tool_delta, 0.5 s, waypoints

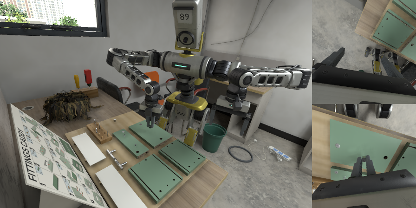R -3 460 703, 0 100 1, 95 0 -33, 13. L 310 342 537, 0 100 0, -84 0 55, 110. Base. Camera 533, 3 43 90, 100 -6 0

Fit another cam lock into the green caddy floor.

R480548497500500440488 L500500500 B500500500
